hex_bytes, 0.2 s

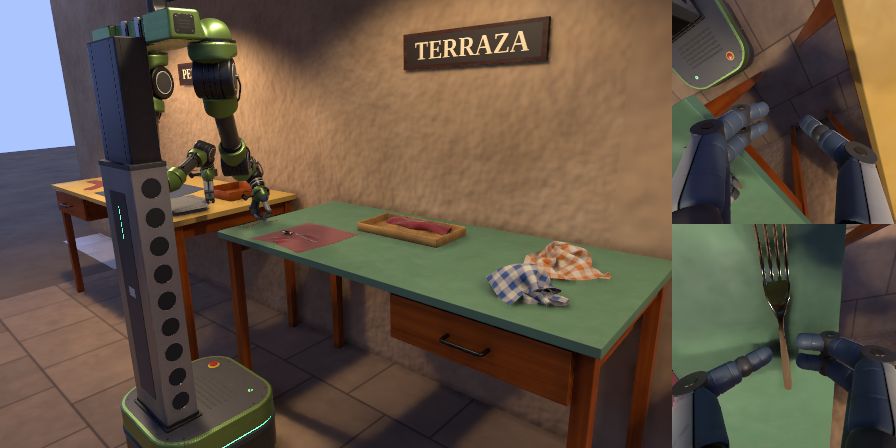R -344 536 2090, -1 100 4, -67 -3 74, 22, tips 0 -20 130, 12 19 131, -12 19 131. L -583 453 2182, 0 100 0, -20 0 98, 33, tips 0 26 146, 12 -25 147, -12 -25 146. Base. Camera 1355, -1 26 96, 100 4 0

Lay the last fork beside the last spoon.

8007FD87682B81B7F6D36800800800800800800800800800800800800800800800BC5800800800800800800800800800800800800
